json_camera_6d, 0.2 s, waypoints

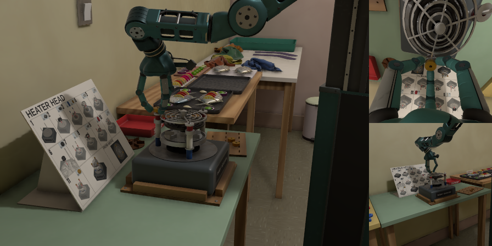R -73 -44 1180, -1 96 29, -57 24 -78, 27, tips 0 -23 152, 18 11 152, -19 11 153. Base. Camera 517, 1 -95 -30
{"arm": {"position": [-0.073, -0.044, 1.180], "rotation": [0.819, 0.176, -0.546, -0.573, 0.236, -0.785], "gripper": 0.027, "thumb": [0.000, -0.023, 0.152], "index": [0.018, 0.011, 0.152], "middle": [-0.019, 0.011, 0.153]}, "base": [0.000, 0.000, 0.000]}

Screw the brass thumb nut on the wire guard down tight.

{"arm": {"position": [-0.073, -0.044, 1.180], "rotation": [0.995, 0.036, -0.096, -0.103, 0.293, -0.951], "gripper": 0.032, "thumb": [0.000, -0.024, 0.152], "index": [0.020, 0.012, 0.152], "middle": [-0.021, 0.012, 0.153]}, "base": [0.000, 0.000, 0.000]}
